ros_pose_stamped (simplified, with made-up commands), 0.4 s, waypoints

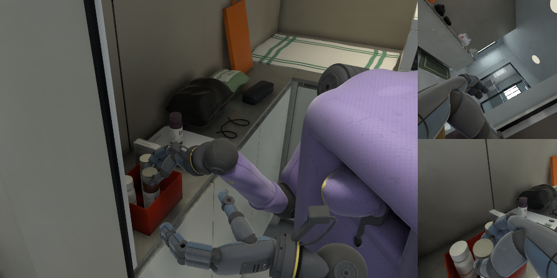R 481 -332 122, 73 -11 -67, -16 -99 0, 29, tips 17 18 105, 26 62 106, 7 62 106. L 465 -8 285, 39 -90 17, -92 -38 11, 83, tips 17 11 104, 26 -92 107, 7 -92 107. Camera 576 372 666, -26 -80 -54, -95 31 1
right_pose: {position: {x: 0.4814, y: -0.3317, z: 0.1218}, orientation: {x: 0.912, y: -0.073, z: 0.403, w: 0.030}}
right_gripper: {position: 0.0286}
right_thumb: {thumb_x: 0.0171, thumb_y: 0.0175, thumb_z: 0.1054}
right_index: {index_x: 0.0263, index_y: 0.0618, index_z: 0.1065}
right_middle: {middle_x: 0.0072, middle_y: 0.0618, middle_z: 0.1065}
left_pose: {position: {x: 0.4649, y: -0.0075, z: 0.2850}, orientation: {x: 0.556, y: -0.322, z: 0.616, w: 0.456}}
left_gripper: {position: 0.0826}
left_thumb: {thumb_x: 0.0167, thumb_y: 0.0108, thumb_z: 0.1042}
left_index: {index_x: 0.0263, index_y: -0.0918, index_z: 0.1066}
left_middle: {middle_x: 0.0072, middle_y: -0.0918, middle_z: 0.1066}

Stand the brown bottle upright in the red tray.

right_pose: {position: {x: 0.4816, y: -0.3313, z: 0.1207}, orientation: {x: 0.911, y: -0.084, z: 0.403, w: 0.036}}
right_gripper: {position: 0.0448}
right_thumb: {thumb_x: 0.0172, thumb_y: 0.0055, thumb_z: 0.1054}
right_index: {index_x: 0.0263, index_y: 0.0739, index_z: 0.1065}
right_middle: {middle_x: 0.0072, middle_y: 0.0734, middle_z: 0.1065}
left_pose: {position: {x: 0.4651, y: -0.0076, z: 0.2850}, orientation: {x: 0.556, y: -0.323, z: 0.616, w: 0.455}}
